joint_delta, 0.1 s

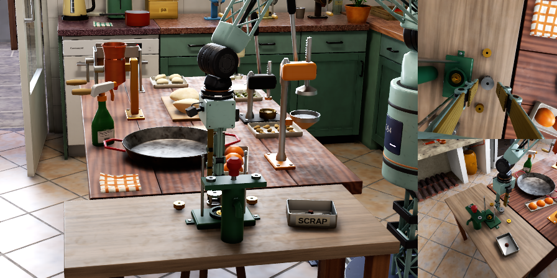R joints -22 53 92 0 34 21, 821 321 841, 0 0 -100, 1 -100 0, 57. Torso joints 160. Camera 1191 2127 1562, -18 -93 -31, -98 19 1

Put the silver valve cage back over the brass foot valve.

R500501497497506503500
